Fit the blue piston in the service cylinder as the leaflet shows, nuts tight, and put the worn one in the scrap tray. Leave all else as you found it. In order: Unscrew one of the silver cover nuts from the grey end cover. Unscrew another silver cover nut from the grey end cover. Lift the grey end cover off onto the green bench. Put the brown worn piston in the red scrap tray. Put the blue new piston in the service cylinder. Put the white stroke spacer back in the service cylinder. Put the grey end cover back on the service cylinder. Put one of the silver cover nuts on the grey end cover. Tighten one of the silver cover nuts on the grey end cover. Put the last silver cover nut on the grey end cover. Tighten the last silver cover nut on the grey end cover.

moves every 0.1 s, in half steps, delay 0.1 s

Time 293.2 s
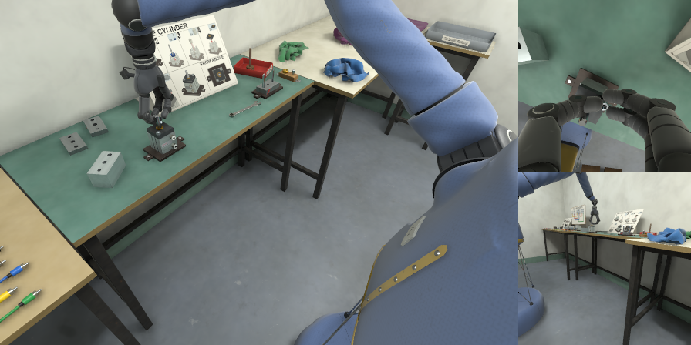C544 R426634448500600500525500597002t500486659i515506659m485513661e536524443

hold
R502498498
R504500498
hold
R502500496
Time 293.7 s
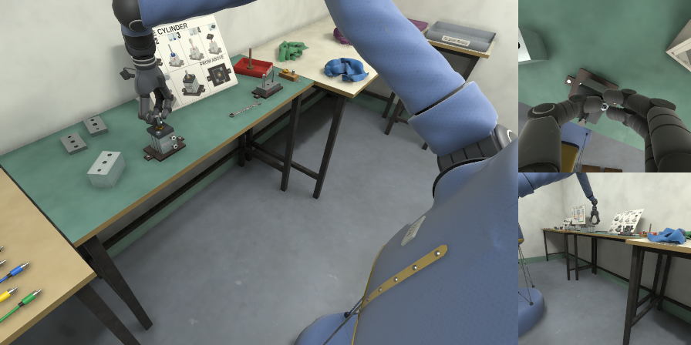C544 R426635448500600500525500597002t500486659i515506659m485513661e536524443

R500502496m500493496
R500502498
hold
hold
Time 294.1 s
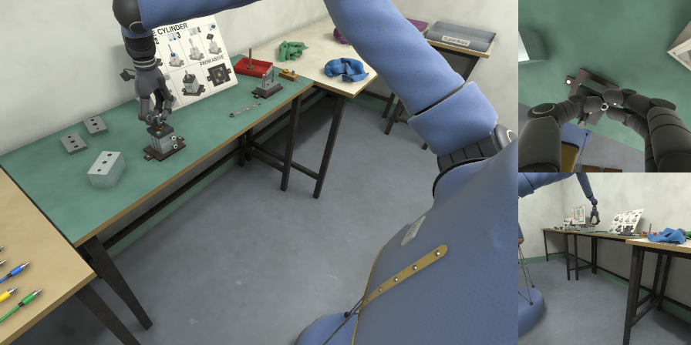C544 R426636448500600500525500597002t500485659i515506659m485513661e536524443

hold
R502500498
hold
R500500498
R500502498
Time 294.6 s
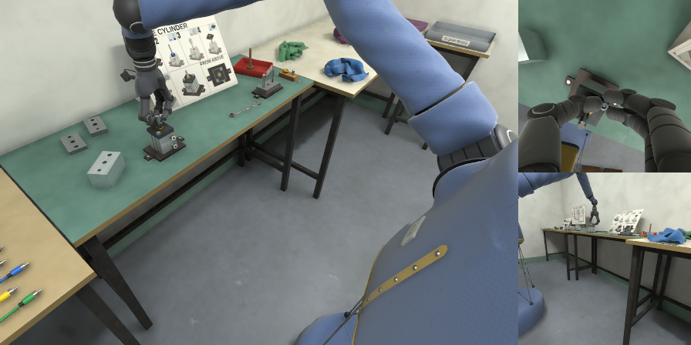C544 R426636448500600500525500597002t500485659i515506659m485513661e536524444

hold
hold
R502502500500540500500t500506497i500498499m500492496
R504502502500578500500t500508496i500497498m500491495
R506500501498588500500
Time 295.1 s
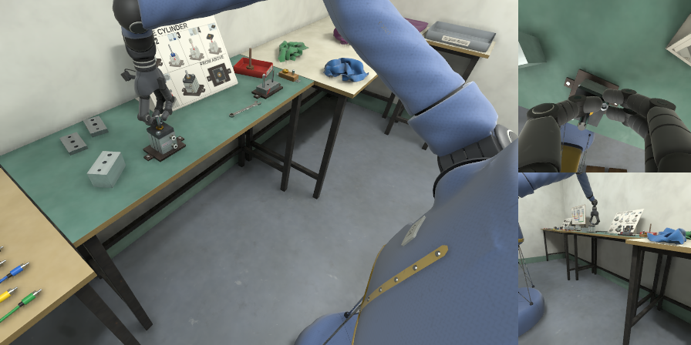C544 R426636448500600500537500593002t500485659i515506659m485513660e536526445

R506500501498590500500
R508500501500592500500
R508500499500592500500
R508500497500592500500
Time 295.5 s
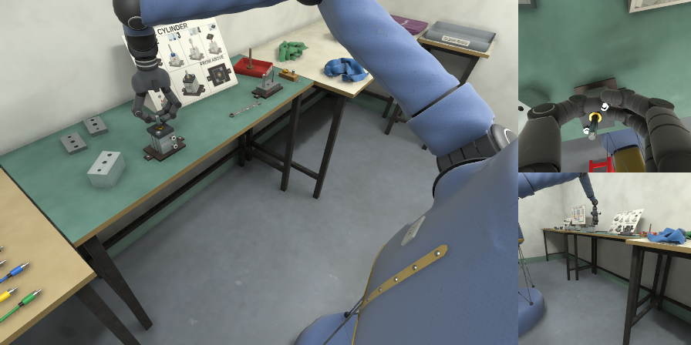C544 R427636449500600500587500549000t500486659i515504657m485513660e537532450

R508500497500590500500e495526513
R510500495500590498500
R510500495500584498500t500506497m500492496
R506500495500554500500t500502499m500498499e497514506
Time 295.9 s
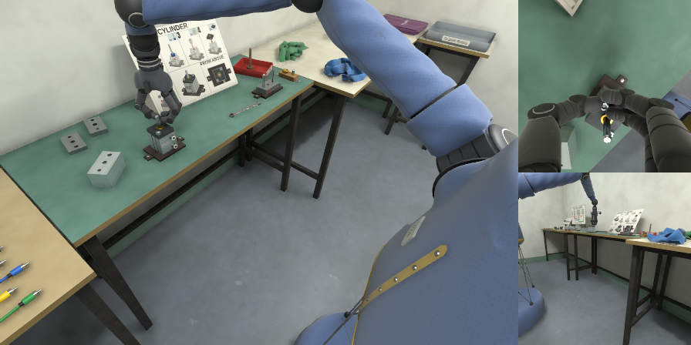C544 R428636450500600500598500481000t500485660i515504657m485513660e537537454

R504498496500518500500t500499500i500501500m500501500e495492492
R500494496500468500500t500498500i500502500m500502500e494476479
R496492496500426500500t500496500i500504500m500504500
R496492498502408500500t500495500i500505500m500505500
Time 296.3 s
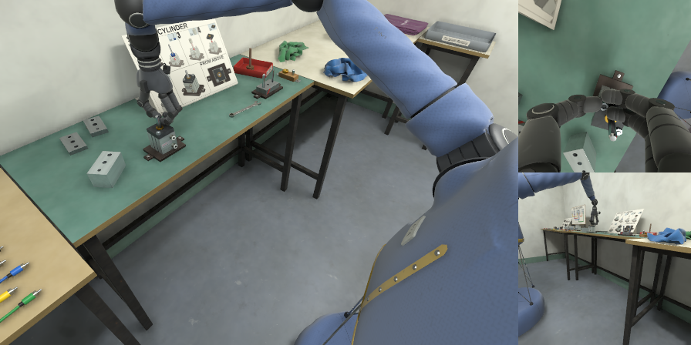C544 R428636449500600500595500469002t500484660i515504657m485514660e538535453

R496496498502406500500t500497500i500510502m500502500
R495496494500406500500t500499499i500509502e491476475
R496496496500406500500t500501499i500507502
R495494494500406500500
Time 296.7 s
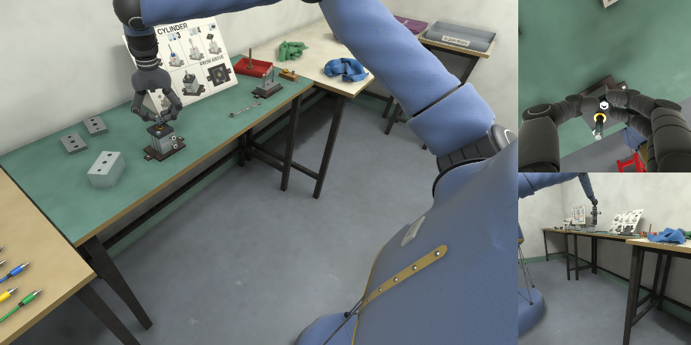C544 R427636449500600500592500539012t500481659i515513658m485517660e537529448

R497496494500406500500t500506500i500497501m500496500
R497498494502406502500t500506500m500495500
R497498492502414502500i500496501m500495500
R501498494500448500500t500499499i500495500m500495499
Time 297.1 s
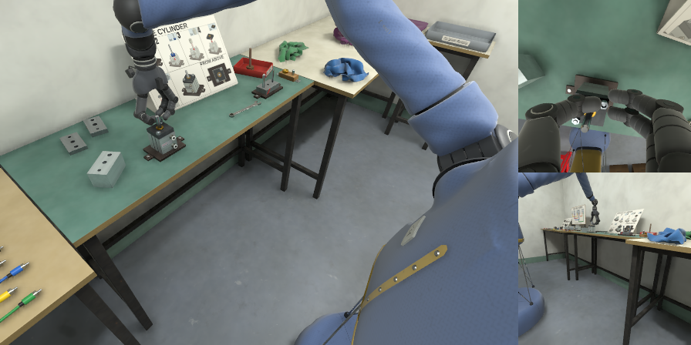C544 R426635448500600500543500590007t500485659i515514660m485515660e536522442

R502496498500482500500i500495500m500499499
Rt500500499i500498500m500498499
Rt500504498i500500499m500497498
Rt500507498i500498498m500495498
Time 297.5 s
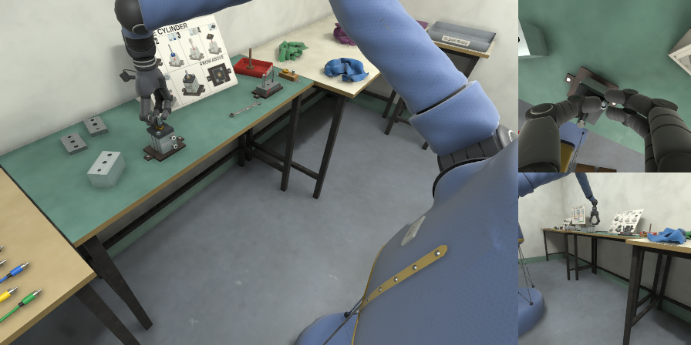C544 R426636448500600500520500598004t500484658i515509660m485513660e536520440

Rt500506497i500498498
R500498498500522500500t500508496i500496498m500493496e494528517
R502500500500562500500t500508495i500497498m500491495
R504500504500586500500t500508495i500497498m500490494
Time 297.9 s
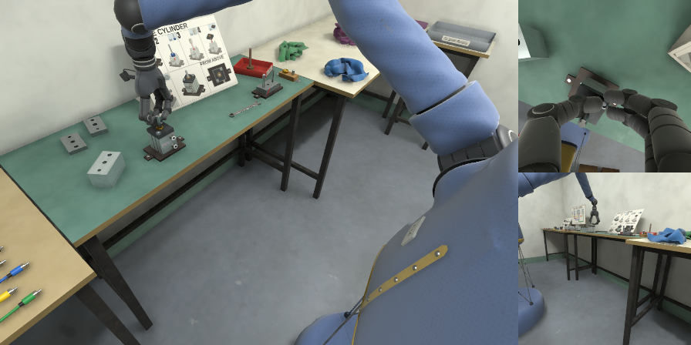C544 R426635448500600500527500596002t500486658i515507658m485514661e536522441

R506500503500588500500t500509495i500497499m500489494
R506500501500586500500t500510494i500497499m500488493e498528520
R508500501500590500500i500498499
R508500499500596500500t500512494i500497499m500486493
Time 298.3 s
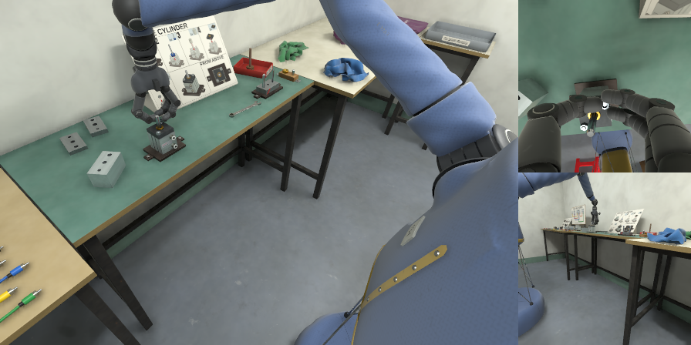C544 R426635449500600500579500561000t500486658i515503656m485514661e536528447

R510500497500598500500t500512493
R510500497500598500500
R510502495500598500500e498530516
R509502493500590500500t500508495m500490495e497524512
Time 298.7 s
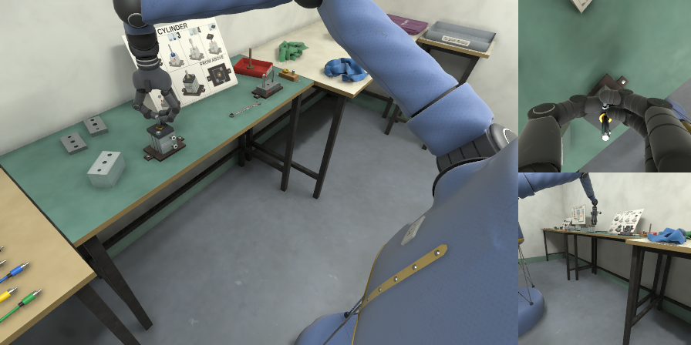C544 R428635449500600500600500492000t500486659i515501656m485514661e537534452

R507500493500554500500t500502499i500500499m500497499e494514505
R504500496500512500500t500499500i500501500m500501500e495492490
R500498496500460498500t500498500i500503500m500503500e495466470
R498496498500422498500t500496500i500504501m500505500
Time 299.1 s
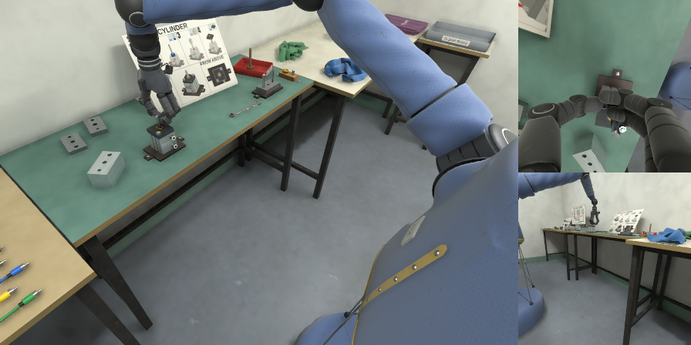C544 R428635449500600500588500452000t500486659i515501655m485514661e538534453

R496494498500412500500t500496500i500505501m500506500
R498498500500416502500i500511502m500502499
R496496498502416502500i500511503m500500499
R496496496502410500500i500509503
